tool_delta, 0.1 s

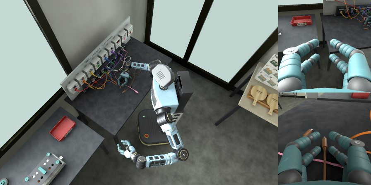R -136 1705 954, -33 31 -89, -94 0 34, 17, tips 19 -16 131, 19 16 131, -19 16 131, -19 -16 131. L -93 1477 307, -65 42 63, 69 0 72, 21, tips 19 19 131, 19 -19 131, -19 -19 131, -19 19 131. Base. Camera 1731, 2 89 45, 100 -3 0

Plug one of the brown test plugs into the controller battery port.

R499500501500500500501i500501500m500501500r500499500 L500500500500500500501t500500500i500500500m500500500r500500500 B500500500
